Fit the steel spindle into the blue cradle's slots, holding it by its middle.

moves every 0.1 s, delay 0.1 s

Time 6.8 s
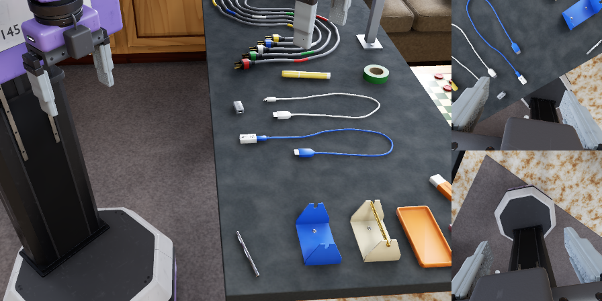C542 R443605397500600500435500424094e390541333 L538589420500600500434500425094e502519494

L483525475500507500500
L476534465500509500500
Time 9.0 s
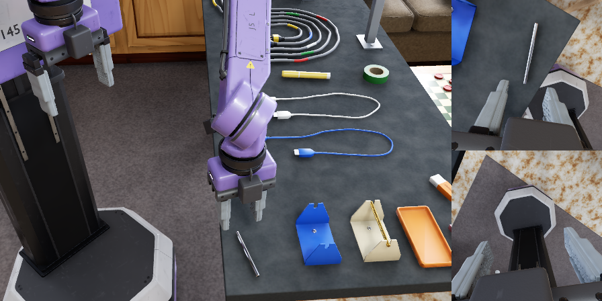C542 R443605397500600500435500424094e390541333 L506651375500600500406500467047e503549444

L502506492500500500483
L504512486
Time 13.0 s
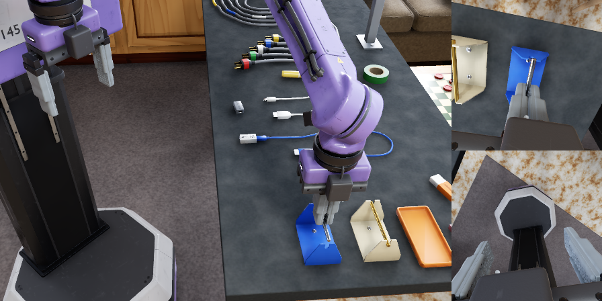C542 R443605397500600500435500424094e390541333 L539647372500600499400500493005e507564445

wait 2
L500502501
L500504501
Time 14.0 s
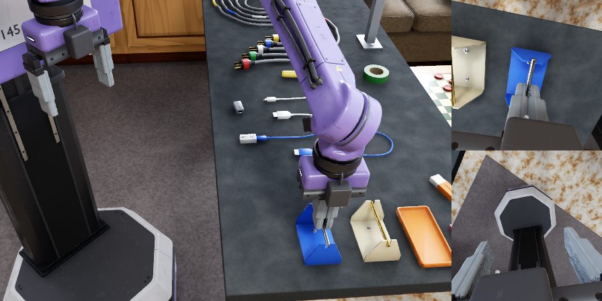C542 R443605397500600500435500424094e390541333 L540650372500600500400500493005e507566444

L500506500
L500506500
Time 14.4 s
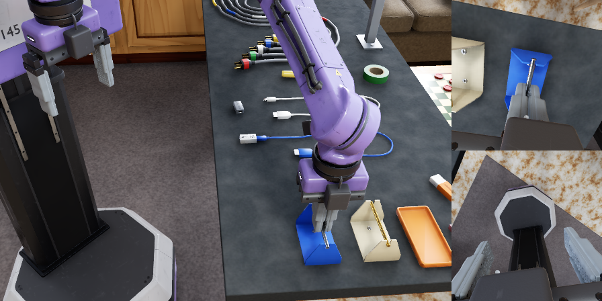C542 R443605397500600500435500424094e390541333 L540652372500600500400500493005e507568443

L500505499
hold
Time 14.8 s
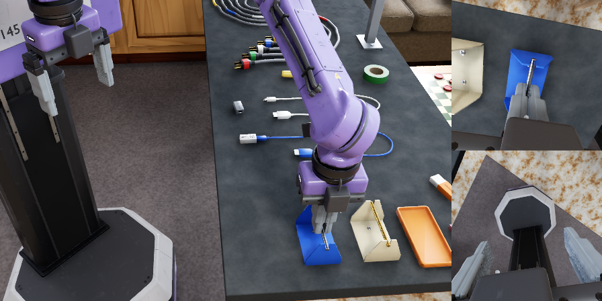C542 R443605397500600500435500424094e390541333 L540653372500600501400500493005e506569443

hold
L500503500499500500517
hold
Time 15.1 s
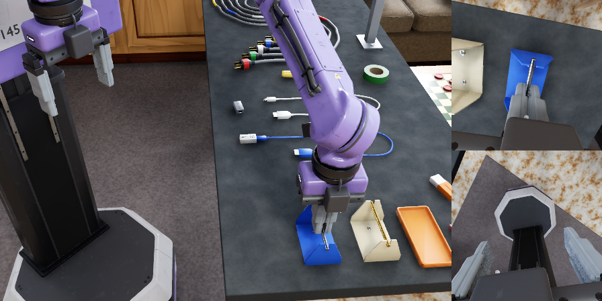C542 R443605397500600500435500424094e390541333 L540653372500600501400500493006e506569443

hold
hold
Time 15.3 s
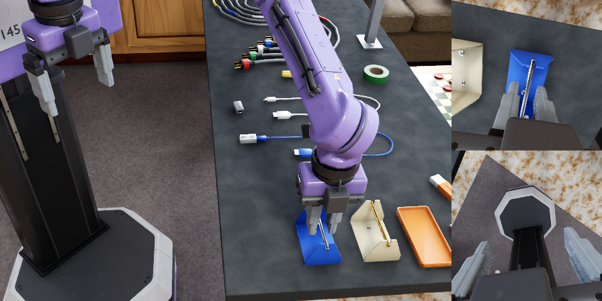C542 R443605397500600500435500424094e390541333 L540653372500600500400500493022e506569443

L500499500
L500495500
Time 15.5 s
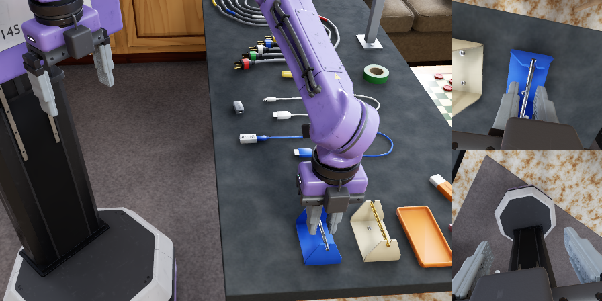C542 R443605397500600500435500424094e390541333 L540653372500600500400500493022e507568443

L500488500
L500477500
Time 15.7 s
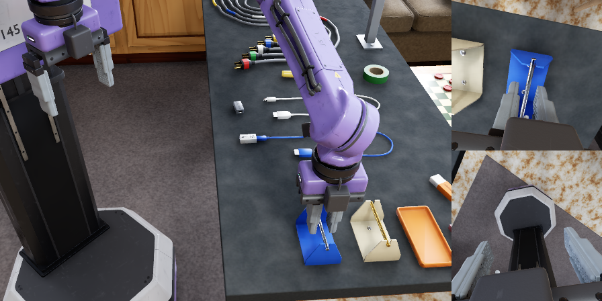C542 R443605397500600500435500424094e390541333 L540652372500600500400500493022e507568443

L500465500e504479506
L500455500e503473510
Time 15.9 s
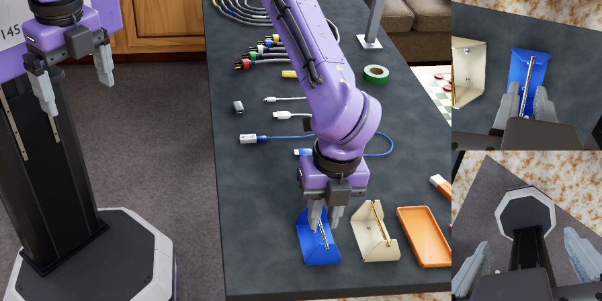C542 R443605397500600500435500424094e390541333 L540648372500600500400500493022e507566444

L499452500e502473508
L499459500e501478505
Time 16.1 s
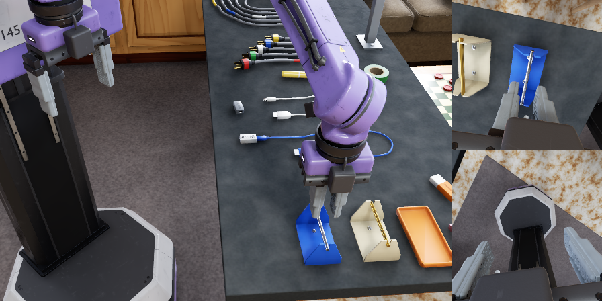C542 R443605397500600500435500424094e390541333 L540640372500600499400500493022e508562445

L499472500
L500485500
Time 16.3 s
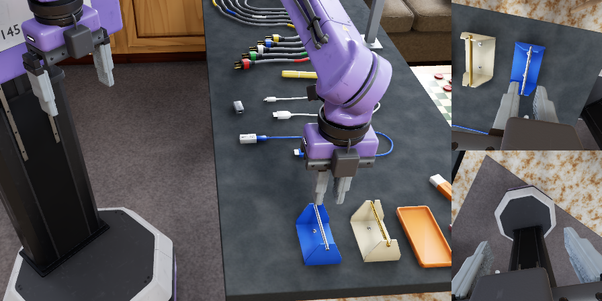C542 R443605397500600500435500424094e390541333 L539633372500600499400500493022e508558447

hold
hold
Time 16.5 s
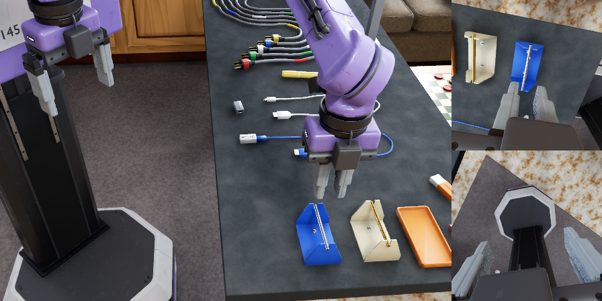C542 R443605397500600500435500424094e390541333 L540631372500600500400500493022e508556447

hold
hold
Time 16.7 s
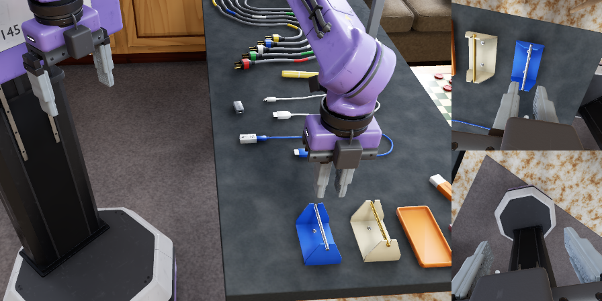C542 R443605397500600500435500424094e390541333 L540631372500600500400500493022e508556447

hold
hold
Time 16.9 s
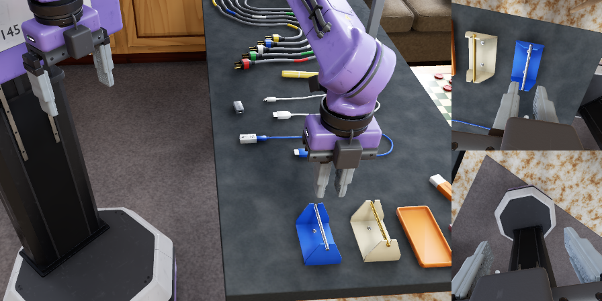C542 R443605397500600500435500424094e390541333 L540630372500600500400500493022e508556447

hold
hold
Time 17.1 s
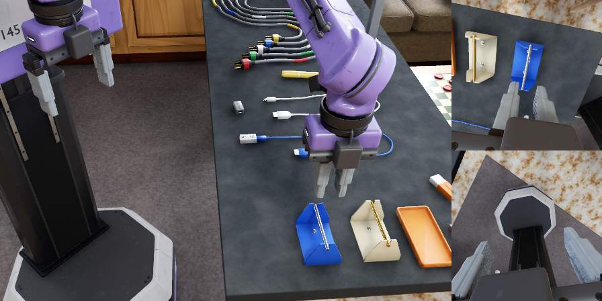C542 R443605397500600500435500424094e390541333 L540631372500600500400500493022e508556447

hold
hold
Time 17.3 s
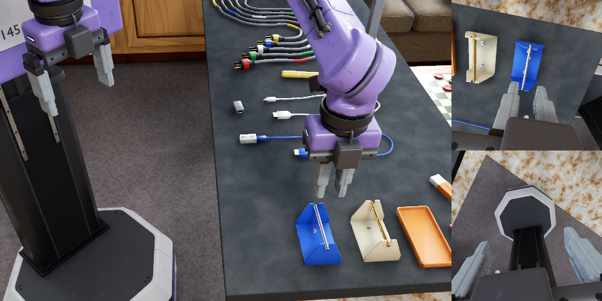C542 R443605397500600500435500424094e390541333 L540631372500600500400500493022e508556447

done
